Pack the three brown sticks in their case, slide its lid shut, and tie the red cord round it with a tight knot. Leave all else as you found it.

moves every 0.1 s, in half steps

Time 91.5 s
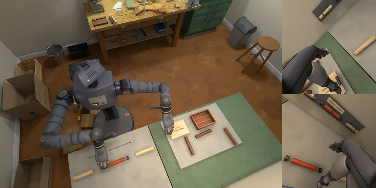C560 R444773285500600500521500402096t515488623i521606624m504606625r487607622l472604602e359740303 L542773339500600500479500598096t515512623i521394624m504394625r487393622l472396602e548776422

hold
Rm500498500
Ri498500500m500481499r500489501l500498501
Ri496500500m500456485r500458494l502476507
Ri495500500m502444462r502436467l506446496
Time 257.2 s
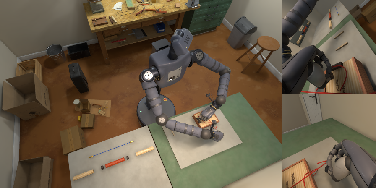C560 R650800337532577555586500450000t517542607i519551608m506545563r490543556l478542551e537765347 L628807365492596474583521551000t517461607i519451608m506455562r490457556l478458551e684767460

R444496494
R444494496
R446496500e441498486
R446498506e442498488 Lt503481487i504516486m500500501r500500501
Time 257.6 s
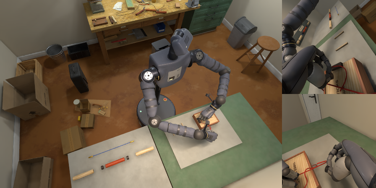C560 R638799336532577555586500449000t517542607i519551608m506545563r490543556l478542551e524766344 L628807365492596474583521551000t517461607i519451608m506455562r490457556l478458551e684768459

R446496508 Lt501493494i501502494m500502504r500501502l501501503
R444496510 Lt500509499i498485500m500501506r500501505l501502507
R446496510 Lt500514500i498482500m500501506r500502505l500502505
R458498507 Lt499515501i497480502m500500504r500501504l500501503
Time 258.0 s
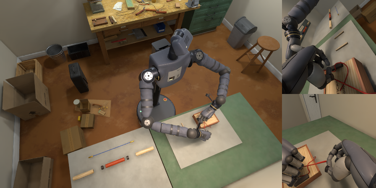C560 R626798338533577555586500449000t517542607i519551608m506545563r490543556l478542551e511767343 L628807365492596474583521551004t517467606i518440607m507456568r490458560l478460556e684768460

R480498505 Lt500510502i499490500l500500502
Lt500504500m500500505r500500502
Lt500501500r500500502
Lr500500502l501500501
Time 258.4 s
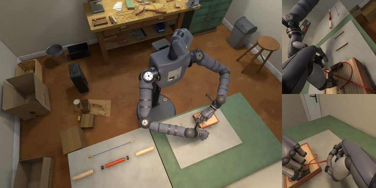C560 R623798339532577555586500450000t517542607i519551608m506545563r490543556l478542551e509767343 L628807365492596474583521551018t517476607i517430607m507456573r490459563l478460558e684768460

Lr500500502l501500501
hold
hold
L502490500500496500500t500495500i500504501r500501501
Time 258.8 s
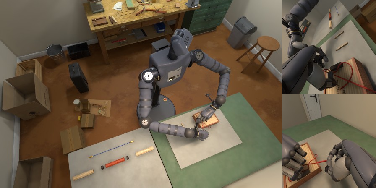C560 R623798339532577556586500450000t517542607i519551608m506545563r490543556l478542551e509767343 L628807365492596474583521551018t517476606i517430607m507456574r490459565l479461559e684768460

L504472502502490500500
R494500502 L508466504504480500500i500505500
R484500507 L512480504508472500500i501504500
R476500509 L512494504508466502500
